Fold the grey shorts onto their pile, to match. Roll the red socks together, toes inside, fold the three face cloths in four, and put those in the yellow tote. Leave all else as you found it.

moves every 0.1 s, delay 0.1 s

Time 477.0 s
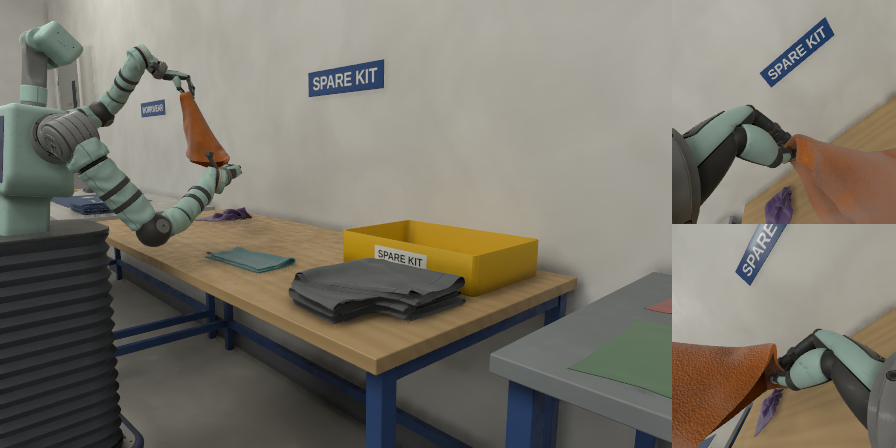C509 R402514680448492585586499552000t513531605i518542606m503537604e377550570 L366453699539591509431536437000t513469605i519455606m507457606e280467707

R510484488489502492500 L495512504493499498500
R509484489489502491500 L493511504493499497500
R507482489489503491500e524481495 L492511505492499497500
R505482489489504491500 L493512505492500497500
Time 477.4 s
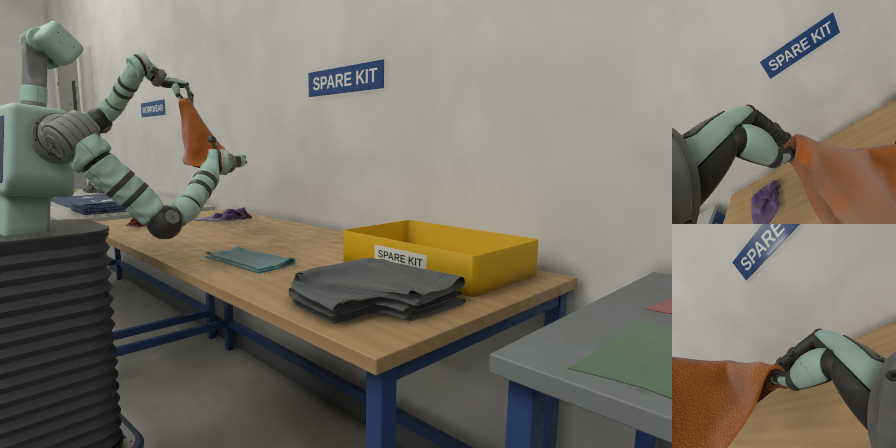C509 R407508675451514586587498550000t513532605i518542606m503537604e385544568 L364458702543590500434532432000t513469605i519455606m507457606e276473709

R505481489490504491500 L493513506492500496500
R505480490490503491500 L492513506492500496500
R503481490489503491500 L492514505492500496500
R502481490489504491500 L492514504492500496500
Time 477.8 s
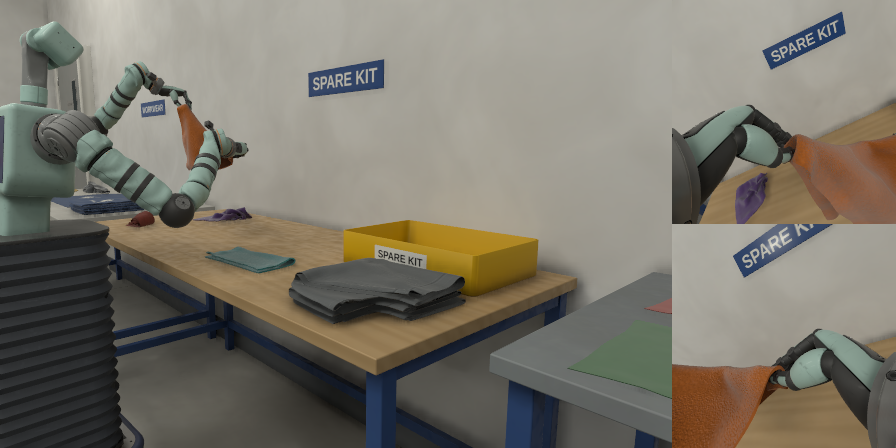C509 R410502671458531586589494545000t513532605i518542606m503537604e394536566 L362464704548587491436528429000t513469605i519455606m507457606e270480712

R502481491490504491500 L493514504492500497500
R501481492490503491500 L494514504492500497500
R500481493489503491500 L494515503492500496500
R499481494489504491500 L495516502492500496500
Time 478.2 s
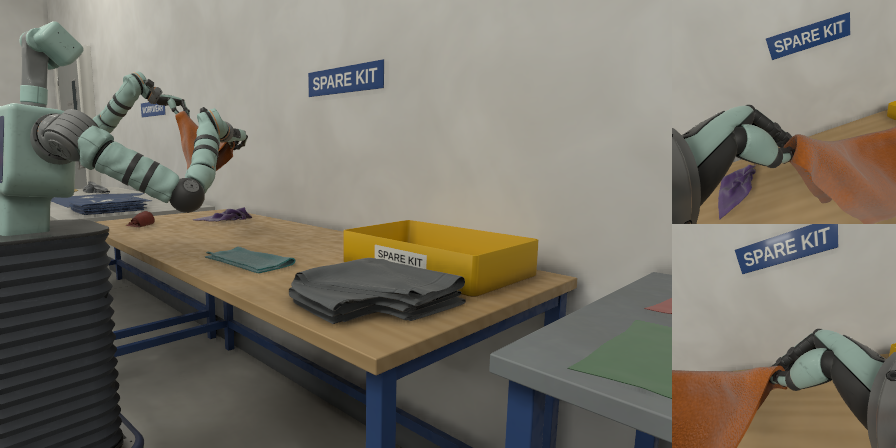C509 R412494666470551580590488541000t513532605i518542606m503537604e401526566 L359471706553582479437522425000t513469605i519455606m507457606e265488713

R498481495490504491500 L496516502492500496500
R497482496490504491500 L497516501492500496500
R496482497490503491500 L498517500493500496500e495524497
R496482498490502490500 L499518499493500496500
